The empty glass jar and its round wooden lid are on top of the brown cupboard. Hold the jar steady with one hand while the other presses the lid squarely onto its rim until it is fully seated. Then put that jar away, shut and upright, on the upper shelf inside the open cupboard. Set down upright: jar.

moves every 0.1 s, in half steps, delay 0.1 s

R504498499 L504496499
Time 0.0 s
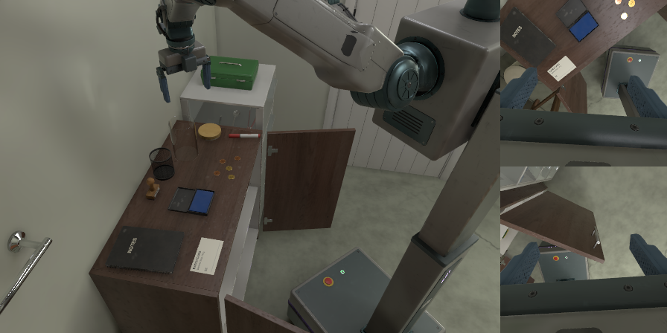C544 R577680615500600500583500556110e624659545 L460635465500600500583500556110e489535391

L501506496502498502500
L494520491507496505500
L489550484515496505500
L485580476523496506500
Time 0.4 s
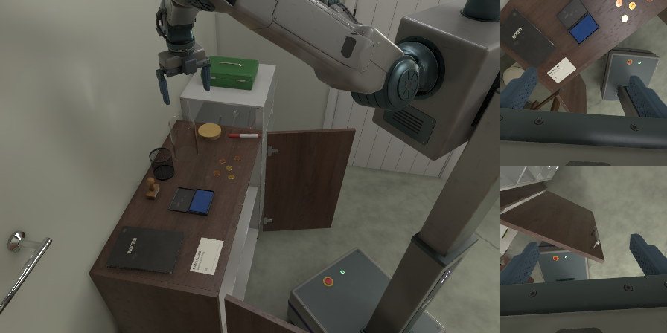C544 R577681615500600500583500556110e624660545 L459636465499600501582500557110e488537389

L487604476532498506500
L494614481534500506500
L504618491534502506500
L518622507534502506500
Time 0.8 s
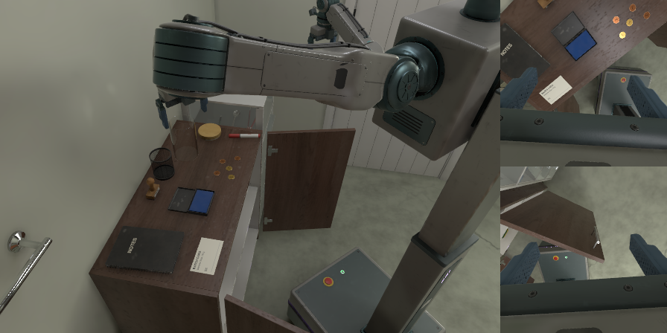C544 R577680615500600500583500556110e624660545 L456655461496598520582492557110e481562371

L526616517534502508500e514716434
L529596525528500509500e531726447
L530572529522500508500
L528558527518500507500
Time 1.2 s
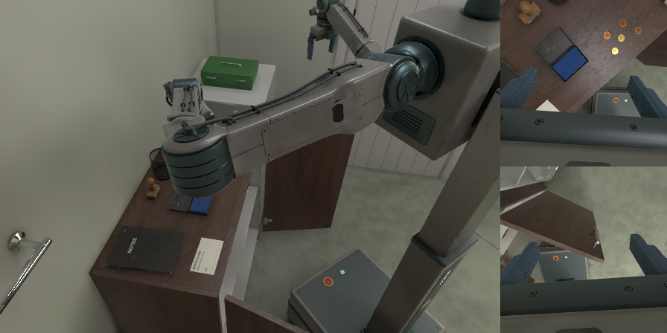C544 R577681615500600500583500556110e624659546 L459673464493593536583485554110e482599358

L526558532518498507500
L529570545522494510500
L532582563525492512500
L531590578525486514500
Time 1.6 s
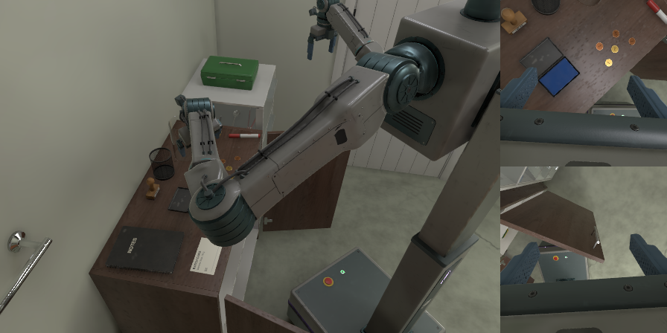C544 R577680615500600500583500556110e624659546 L464686471488587547583482554110e490628356

L527594588523482514500
L520594596519478513500
L518592603512476512500
L514588607508474509500
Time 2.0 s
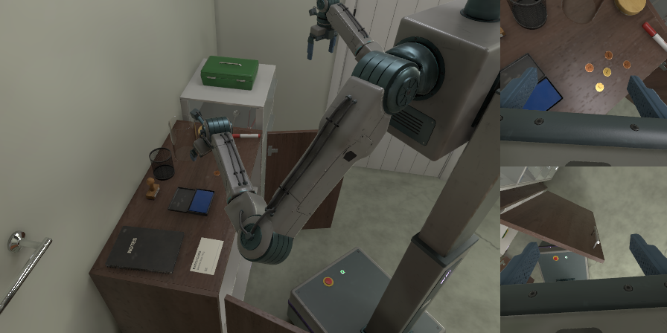C544 R577680615500600500583500556110e624659546 L467700483478580556579481558110e511667368

R502498500 L513584611503476507500
L514578613499478504500
L514572615494480503500
L513564620492482502500
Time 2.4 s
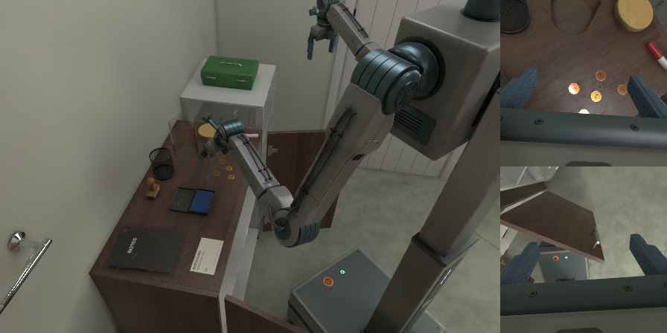C544 R577681615500600500583500556110e624659545 L469717505466577554570483570110e532688395

L514558624490484500500
L510548628490488500500
L509540631488490502500
L501532632488492502500
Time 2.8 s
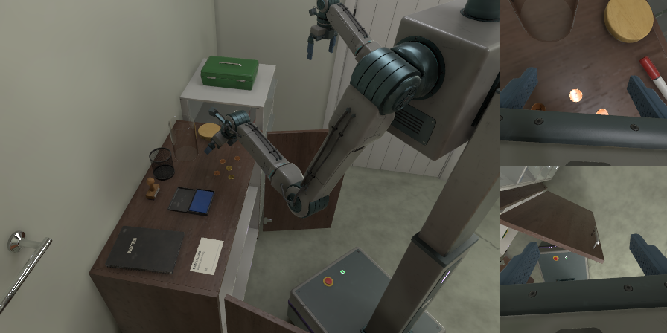C544 R577681615500600500583500556110e624659545 L471727526461580546563487576110e543693423

L495524631487492505500
L483514625487494507500
L478504616487494509500
L473498591491496508500
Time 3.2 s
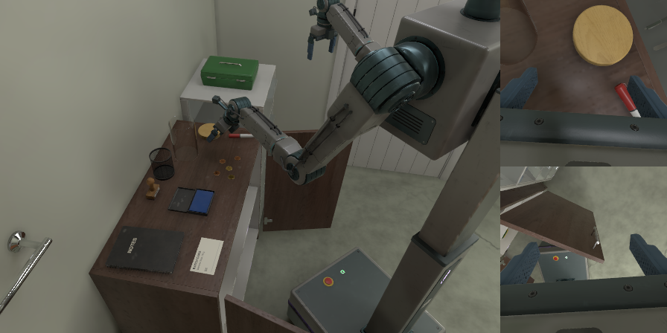C544 R577681615500600500583500556110e624659545 L469731549457582538560495580110e544687449

L476494564493496505500
L484494534
hold
hold
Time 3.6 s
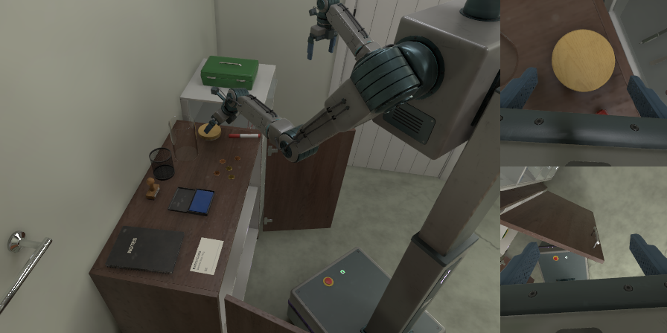C544 R577681615500600500583500556110e624660545 L465731560454582533559500581110e540678464

hold
hold
hold
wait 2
L499494496
